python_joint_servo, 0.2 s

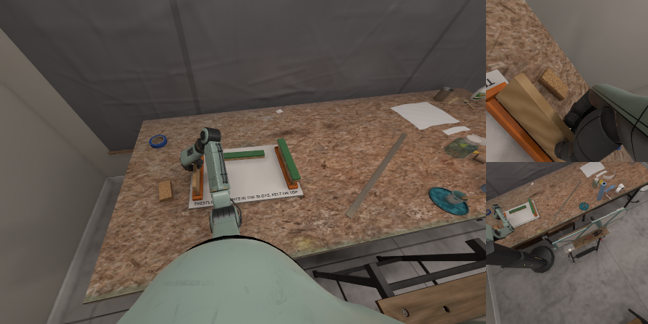R joints -5 32 85 35 -99 -83, 681 164 908, 27 -2 -96, -7 100 -4, 13, tips 20 37 149, 27 70 150, 5 69 150, -17 67 146. Torso joints 628. Base. Head -8 50. Camera 107 -11 1604, 63 -9 -77, -14 -99 0
arm.servo_j([-0.082, 0.558, 1.485, 0.617, -1.736, -1.449])
arm.gripper.move(0.013)
arm.move_thumb(0.020, 0.037, 0.149)
arm.move_index(0.027, 0.070, 0.150)
arm.move_middle(0.005, 0.069, 0.150)
arm.move_ring(-0.017, 0.067, 0.146)
torso.move(0.628)
base.move(0.000, 0.000, 0.000)
head.move(-0.144, 0.875)

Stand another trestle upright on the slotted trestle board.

arm.servo_j([-0.085, 0.548, 1.467, 0.609, -1.716, -1.468])
arm.gripper.move(0.000)
arm.move_thumb(0.017, 0.052, 0.144)
arm.move_index(0.027, 0.061, 0.147)
arm.move_middle(0.005, 0.064, 0.148)
arm.move_ring(-0.016, 0.064, 0.144)
head.move(-0.146, 0.873)
